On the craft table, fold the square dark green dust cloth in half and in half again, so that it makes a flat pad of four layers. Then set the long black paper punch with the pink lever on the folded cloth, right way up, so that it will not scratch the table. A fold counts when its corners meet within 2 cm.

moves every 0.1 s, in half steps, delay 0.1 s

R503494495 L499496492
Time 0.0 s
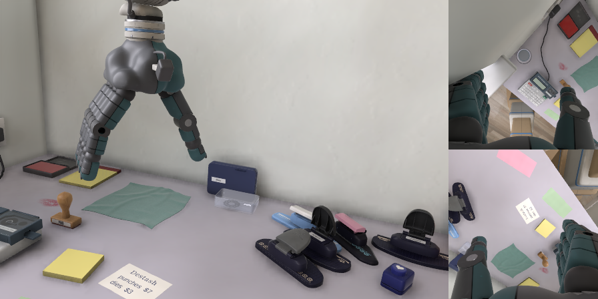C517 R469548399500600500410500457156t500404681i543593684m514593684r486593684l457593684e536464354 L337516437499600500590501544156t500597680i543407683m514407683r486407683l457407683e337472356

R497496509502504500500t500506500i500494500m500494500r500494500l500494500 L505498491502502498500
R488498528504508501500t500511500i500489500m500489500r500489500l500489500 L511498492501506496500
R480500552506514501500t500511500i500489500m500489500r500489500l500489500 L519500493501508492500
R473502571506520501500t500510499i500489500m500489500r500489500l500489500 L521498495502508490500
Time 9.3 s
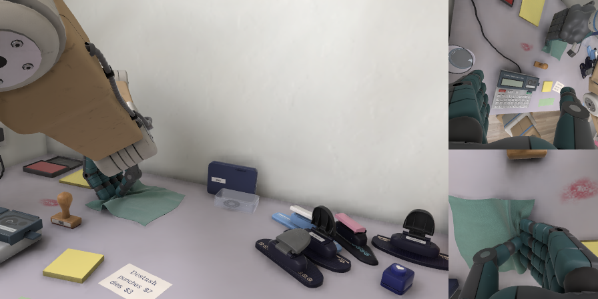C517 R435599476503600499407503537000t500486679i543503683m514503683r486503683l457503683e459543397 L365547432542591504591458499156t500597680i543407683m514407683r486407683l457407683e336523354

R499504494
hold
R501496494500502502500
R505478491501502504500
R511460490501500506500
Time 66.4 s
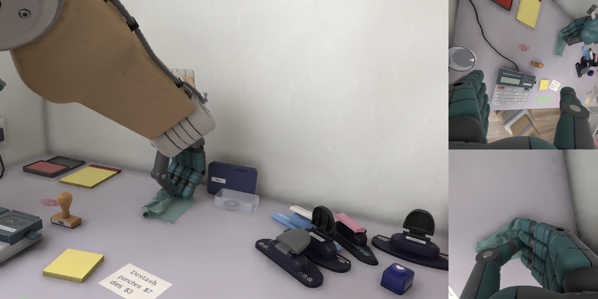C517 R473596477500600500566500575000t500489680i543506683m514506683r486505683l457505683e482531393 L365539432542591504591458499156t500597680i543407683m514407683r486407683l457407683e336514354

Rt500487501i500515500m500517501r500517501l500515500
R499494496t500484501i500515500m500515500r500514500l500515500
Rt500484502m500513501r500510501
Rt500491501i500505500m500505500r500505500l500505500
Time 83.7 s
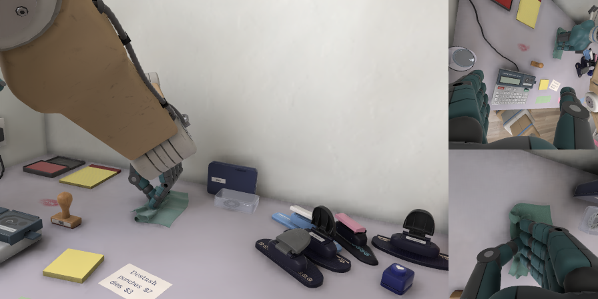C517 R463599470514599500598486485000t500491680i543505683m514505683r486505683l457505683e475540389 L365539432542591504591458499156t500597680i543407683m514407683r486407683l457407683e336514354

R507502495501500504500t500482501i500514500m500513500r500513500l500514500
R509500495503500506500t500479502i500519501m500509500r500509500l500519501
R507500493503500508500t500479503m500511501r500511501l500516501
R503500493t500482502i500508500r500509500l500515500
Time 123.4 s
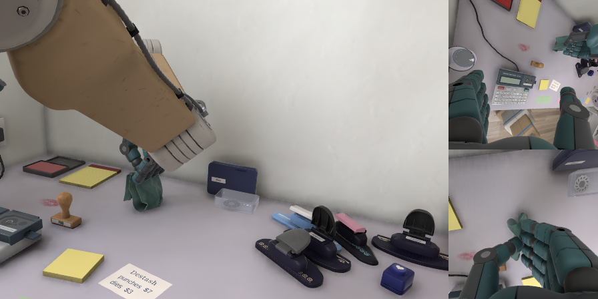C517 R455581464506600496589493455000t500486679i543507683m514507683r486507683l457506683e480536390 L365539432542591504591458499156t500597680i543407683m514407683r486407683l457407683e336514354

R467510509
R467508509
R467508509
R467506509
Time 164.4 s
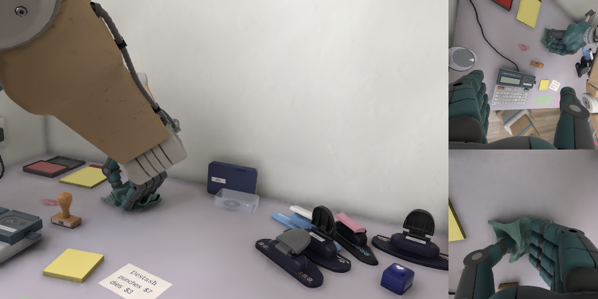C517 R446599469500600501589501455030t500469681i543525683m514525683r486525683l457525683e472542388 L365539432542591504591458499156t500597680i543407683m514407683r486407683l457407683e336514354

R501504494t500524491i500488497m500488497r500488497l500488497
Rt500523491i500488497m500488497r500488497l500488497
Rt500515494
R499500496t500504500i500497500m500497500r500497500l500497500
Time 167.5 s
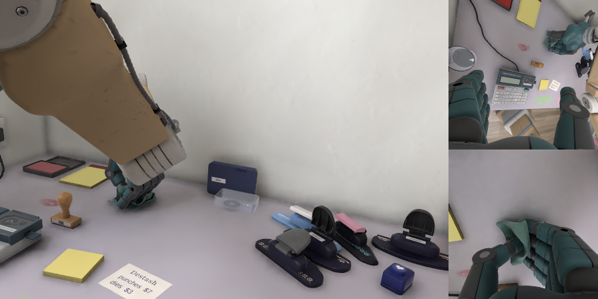C517 R446600468501600501589500455000t500488676i543509682m514509682r486509682l457509682e471542388 L365539432542591504591458499156t500597680i543407683m514407683r486407683l457407683e336514354

R497464496501498506500
R497448496503498506500
R495442497503500508500
R496448499506500515500i500492497
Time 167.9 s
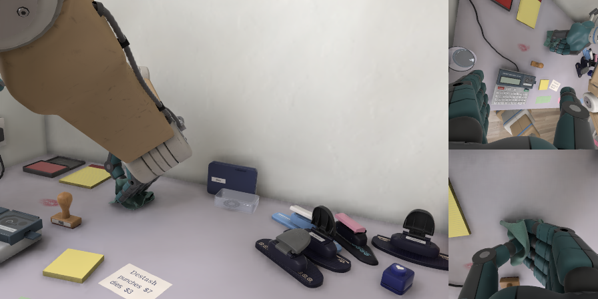C517 R445592468497600502589504456000t500488676i543509682m514509682r486509682l457509682e475540389 L365539433542591504591458499156t500597680i543407683m514407683r486407683l457407683e336514354

R494456499512500526500
R494466499518500536500
R494470501521500543500l500492497
R496478499521500547500
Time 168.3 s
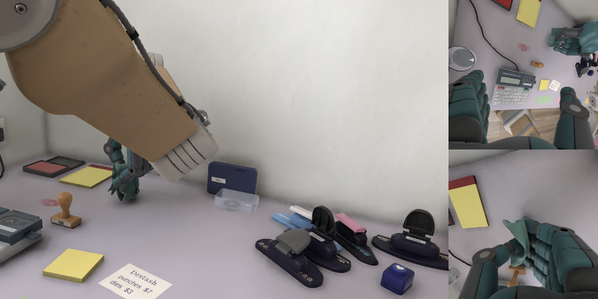C517 R443584469472595514585531458000t500488676i543509682m514509682r486509682l457509682e491539383 L366539432542591504591458499156t500597680i543407683m514407683r486407683l457407683e336514354

R499486496521500547500
R503496493521500547500m500492497r500492497
R509502495521500545500
R519512491515500534500
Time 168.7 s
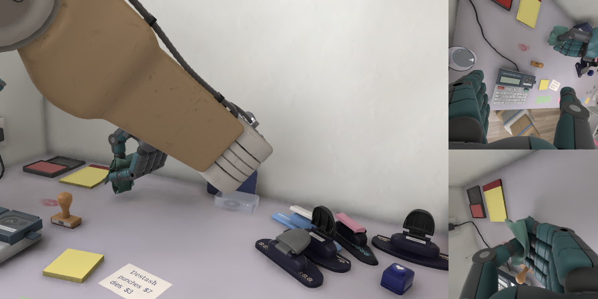C517 R443582469446580526572560465000t500488676i543509682m514509682r486509682l457509682e508538371 L365539432542591504591458499156t500597680i543407683m514407683r486407683l457407683e336514354

R526518488509502519500i500492497
R530524485505502509500
R532526483
R534526483
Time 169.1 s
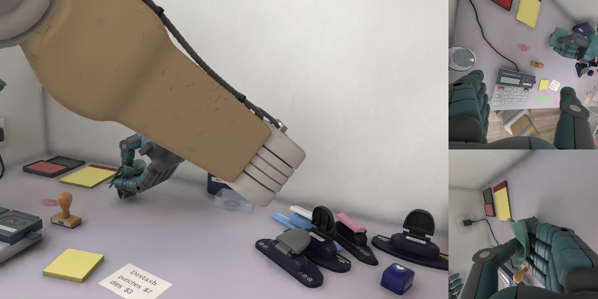C517 R450588466436570531563571468000t500488676i543509682m514509682r486509682l457509682e514538364 L365539432542591504591458499156t500597680i543407683m514407683r486407683l457407683e336514354

R532524483
R532522483
R530518483
R530514483
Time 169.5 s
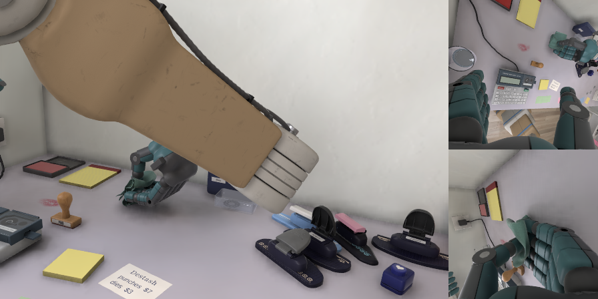C517 R456594463436570531563571469000t500488676i543509682m514509682r486509682l457509682e517538360 L365539432542591504591458499156t500597680i543407683m514407683r486407683l457407683e336514354

R530516483
R528514484
R524512484
R515504490
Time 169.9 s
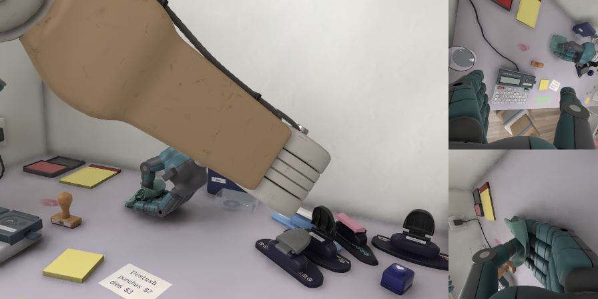C517 R462597460436570531563571468000t500488676i543509682m514509682r486509682l457509682e519537357 L365539432542591504591458499156t500597680i543407683m514407683r486407683l457407683e336514354

hold
hold
hold
R497494496494500487500
R497492496490500475500
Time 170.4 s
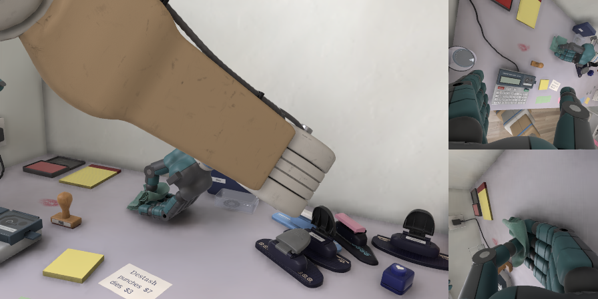C517 R463598460439573530565568467000t500488676i543509682m514509682r486509682l457509682e519537358 L365539432542591504591458499156t500597680i543407683m514407683r486407683l457407683e336514354

R498488498488500472500
R502490498485500470500
R500490498485500470500
R500490498487500470500
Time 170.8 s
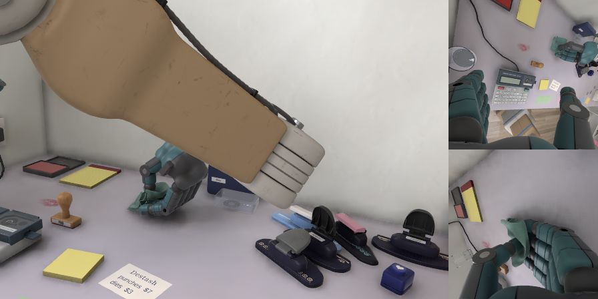C517 R464597460454586523577551461000t500488676i543509682m514509682r486509682l457509682e515536364 L365539432542591504591458499156t500597680i543407683m514407683r486407683l457407683e336514354

R498492498487498470500
R498494498485500468500
R498496498485500468500
R498496498485500470500
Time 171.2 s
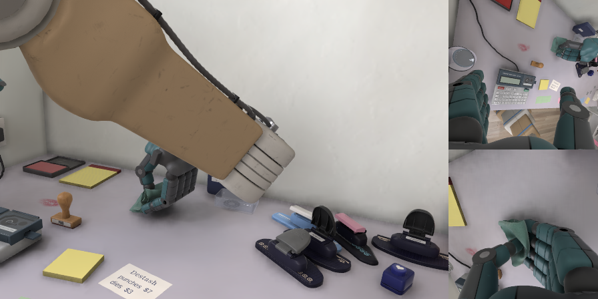C517 R464597460475596513586528457000t500488676i543509682m514509682r486509682l457509682e505539373 L365539432542591504591458499156t500597680i543407683m514407683r486407683l457407683e336514354

R499498496485500470500m500491496
R499500496485500470500r500491496
R497500496488500472500l500491496
R495498497490498477500
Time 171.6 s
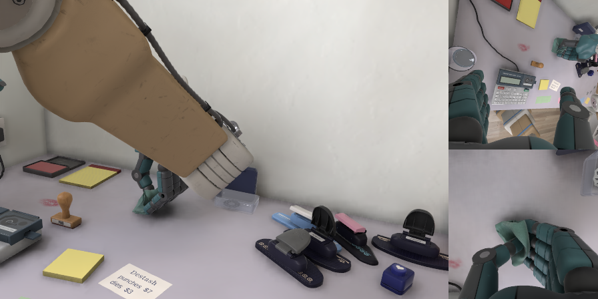C517 R465597460499600501589501455000t500488676i543509682m514509682r486509682l457509682e491542380 L365539432542591504591458499156t500597680i543407683m514407683r486407683l457407683e336514354

R497496496494498487500
hold
hold
hold
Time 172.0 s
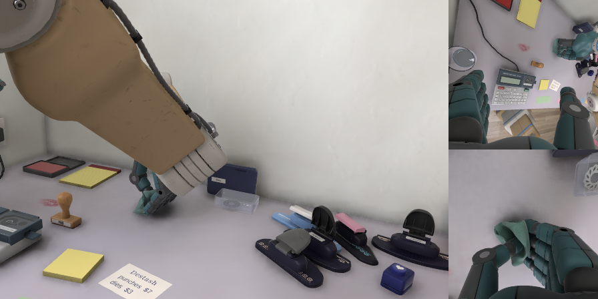C517 R464597459505600498589494456000t500488676i543509682m514509682r486509682l457509682e487543382 L365539432542591504591458499156t500597680i543407683m514407683r486407683l457407683e336514354

hold
R497498496
R499500496
R499500496
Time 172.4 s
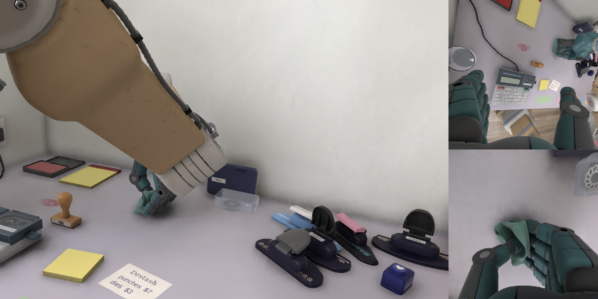C517 R464598459505600498589494456000t500488676i543509682m514509682r486509682l457509682e487543382 L365539432542591504591458499156t500597680i543407683m514407683r486407683l457407683e336514354

R500500498
R500500498
R499500496
R499500496
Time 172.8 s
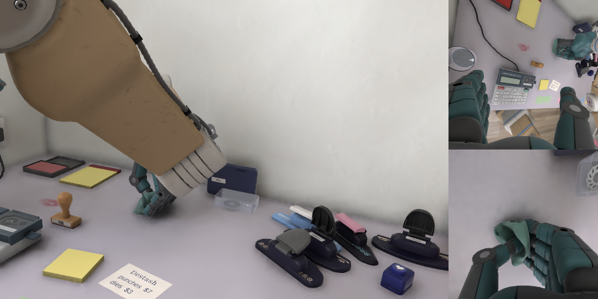C517 R464599459505600498589494456000t500488676i543509682m514509682r486509682l457509682e487543382 L365539432542591504591458499156t500597680i543407683m514407683r486407683l457407683e336514354

hold
hold
hold
R499498496
R501500496
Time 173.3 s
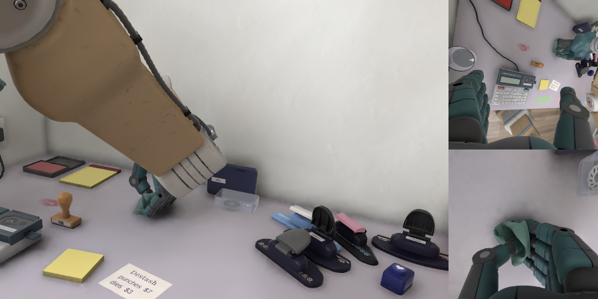C517 R464600459505600498589494456000t500488676i543509682m514509682r486509682l457509682e487544382 L365539432542591504591458499156t500597680i543407683m514407683r486407683l457407683e336514354

R501500496
R500500498
hold
R501500496
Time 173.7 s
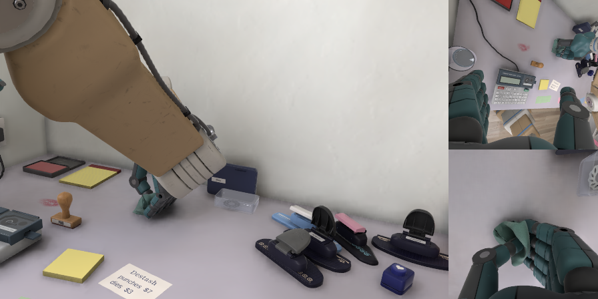C517 R464600459505600498589495456000t500488676i543509682m514509682r486509682l457509682e487544382 L365539432542591504591458499156t500597680i543407683m514407683r486407683l457407683e336514354

hold
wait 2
Rt500517493i500510501m500510501r500510501l500510501
Ri500509500m500509500r500509500l500509500
Ri500518505m500518505r500518505l500518505
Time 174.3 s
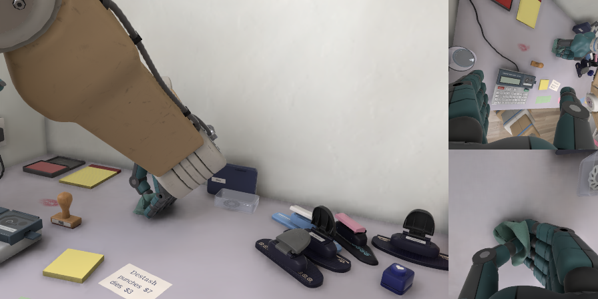C517 R464600459505600498589495456000t500492675i543514683m514514683r486514683l457514683e487544381 L365539432542591504591458499156t500597680i543407683m514407683r486407683l457407683e336514354

Ri500518504m500518504r500518504l500518504
Ri500518504m500518504r500518504l500518504
Ri500518503m500518503r500518503l500518503
Ri500518502m500518502r500518502l500518502
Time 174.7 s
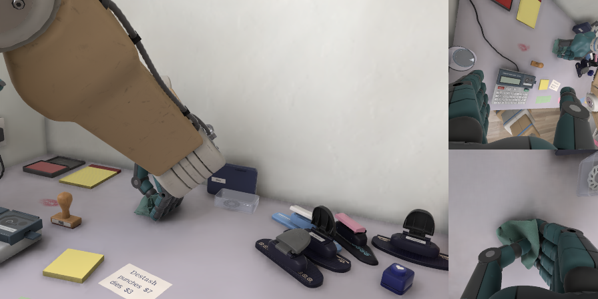C517 R464599460505600498589494456003t500503670i543532686m514532686r486532686l457532686e486543382 L365539432542591504591458499156t500597680i543407683m514407683r486407683l457407683e336514354

Ri500518501m500518501r500518501l500518501
Ri500519501m500519501r500519501l500519501
Ri500519500m500519500r500519500l500519500
Ri500519499m500519499r500519499l500519499
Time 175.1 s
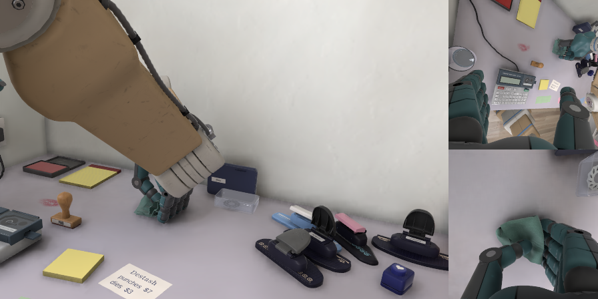C517 R464599460506600497589494456022t500504669i543553688m514553688r486553688l457553688e486544382 L365539432542591504591458499156t500597680i543407683m514407683r486407683l457407683e336514354

Ri500519498m500519498r500519498l500519498
Ri500516497m500516497r500516497l500516497
Ri500512496m500512496r500512496l500512496
Ri500507496m500507496r500507496l500507496
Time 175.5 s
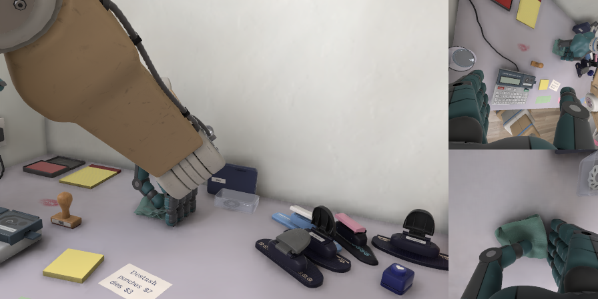C517 R465600459506600497589494456044t500504669i543574686m514574686r486574686l457574686e487544381 L366539433542591504591458499156t500597680i543407683m514407683r486407683l457407683e336514354

R497488496i500505497m500505497r500505497l500505497
R499480496i500501499m500501499r500501499l500501499
R500476498i500499500m500499500r500499500l500499500
R500478498
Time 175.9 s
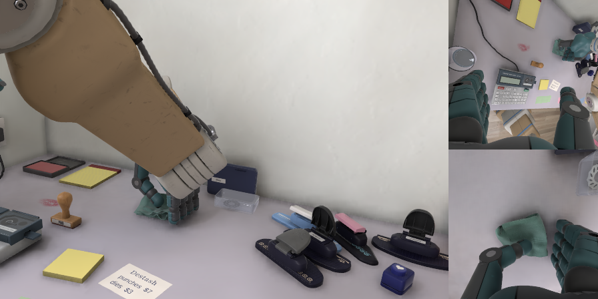C517 R465598459505600498589494456049t500504669i543579683m514579683r486579683l457579683e487543382 L365539432542591504591458499156t500597680i543407683m514407683r486407683l457407683e336514354

R498484498
hold
R499496496
hold
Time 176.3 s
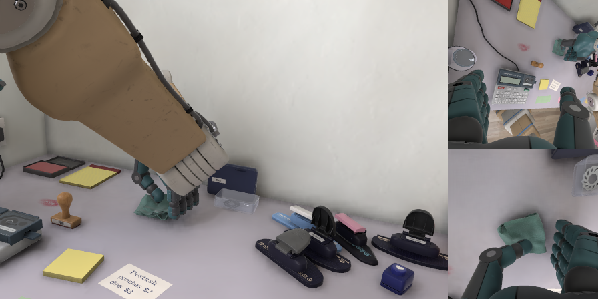C517 R464596459505600498589494456048t500504669i543578683m514578683r486578683l457578683e488542382 L365539432542591504591458499156t500597680i543407683m514407683r486407683l457407683e336514354

hold
hold
R500474498500500502500t500466510i500471500m500471500r500471500l500471500
R500452498503500504500t500446512i500478501m500478501r500478501l500478501
R502436498503500504500t500439510i500488500m500488500r500488500l500488500
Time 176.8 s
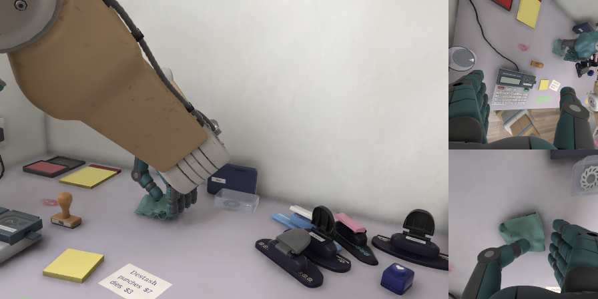C517 R464592459504600499590496456049t500485677i543559684m514559684r486559684l457559684e490541383 L365539433542591504591458499156t500597680i543407683m514407683r486407683l457407683e336514354

R501436496503502506500t500453505i500504500m500504500r500504500l500504500
R500442498t500466500
R500458498501500504500
R499476496
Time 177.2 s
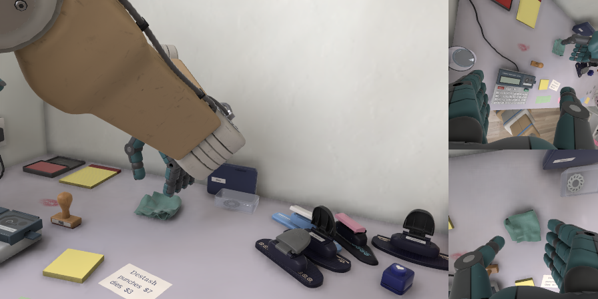C517 R464580460500600500589500455097t500439681i543562684m514562684r486562684l457562684e494535384 L365539432542591504591458499156t500597680i543407683m514407683r486407683l457407683e336514354

R501490496
hold
hold
Rt500510499i500489499m500489499r500489499l500489499
Rt500528500i500482500m500482500r500482500l500482500
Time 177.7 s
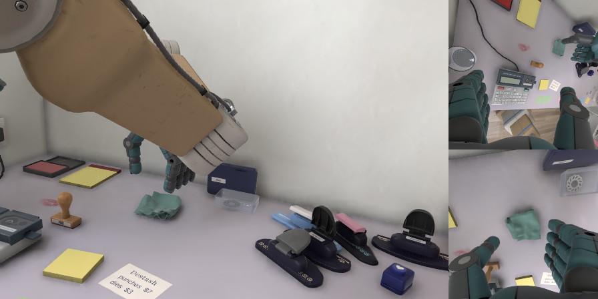C517 R465580459500600500589500455100t500435681i543561684m514561684r486561684l457561684e494535384 L365539432542591504591458499156t500597680i543407683m514407683r486407683l457407683e336514354

Rt500523502i500488502m500488502r500488502l500488502
Rt500520502i500491503m500491503r500491503l500491503
Rt500519501i500491502m500491502r500491502l500491502
Rt500519500i500489501m500489501r500489501l500489501
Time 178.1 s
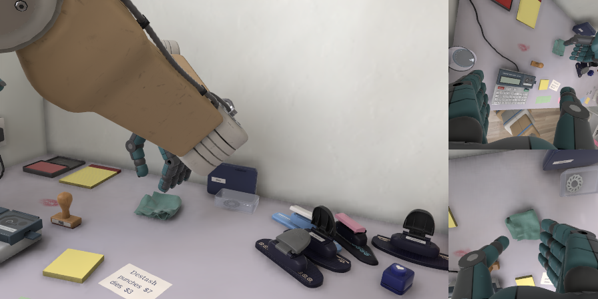C517 R465580459500600500589500455056t500462682i543544686m514544686r486544686l457544686e494535384 L365539432542591504591458499156t500597680i543407683m514407683r486407683l457407683e336514354

Rt500520499i500487500m500487500r500487500l500487500
Rt500519498i500487500m500487500r500487500l500487500
Ri500487499m500487499r500487499l500487499
Ri500487499m500487499r500487499l500487499
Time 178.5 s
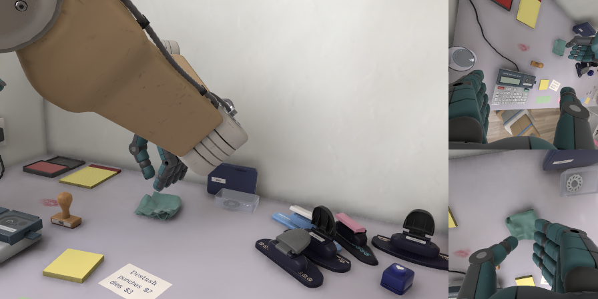C517 R465580459500600500589500455023t500480681i543529686m514529686r486529686l457529686e494535384 L365539432542591504591458499156t500597680i543407683m514407683r486407683l457407683e336514354

Ri500487498m500487498r500487498l500487498
Ri500488498m500488498r500488498l500488498
R499498496500498498500i500489498m500489498r500489498l500489498
R499508496496494490500
